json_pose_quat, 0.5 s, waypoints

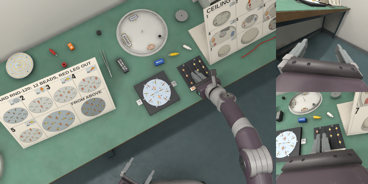R 664 -32 853, 69 38 -61, 48 -88 0, 7. L 289 205 738, 82 -51 -26, -53 -85 2, 94. Base. Camera 238 216 2218, 25 0 -97, -2 -100 0
{"right": {"position": [0.664, -0.032, 0.853], "rotation": [0.108, -0.870, -0.223, -0.426], "gripper": 0.007}, "left": {"position": [0.289, 0.205, 0.738], "rotation": [0.172, 0.766, -0.212, 0.582], "gripper": 0.094}, "base": [0.000, 0.000, 0.000]}

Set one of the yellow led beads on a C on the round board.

{"right": {"position": [0.635, 0.048, 0.854], "rotation": [-0.021, -0.896, 0.041, -0.441]}}
